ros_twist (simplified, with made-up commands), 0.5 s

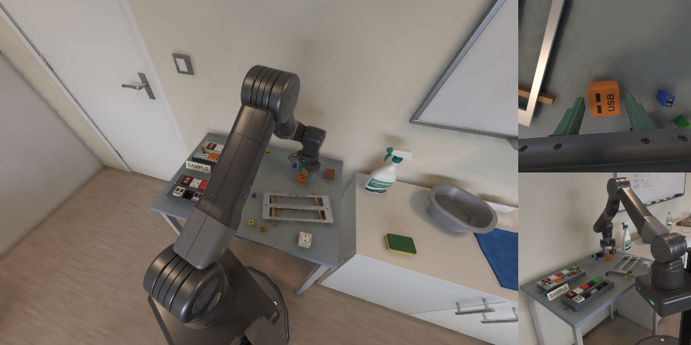R 154 -599 42, 0 0 -100, 95 -30 0, 55. Base. Head -43 50. Camera -114 -57 737, 47 -44 -77, -69 -73 0

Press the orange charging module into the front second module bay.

twist: {linear: {x: 0.000, y: -0.001, z: -0.001}, angular: {x: 0.00, y: 0.00, z: 0.00}}
gripper: {position: 0.030}
cmd_vel: {linear: {x: 0.000, y: 0.000}, angular: {z: 0.000}}
head: {pan: 0.00, tilt: 0.00}
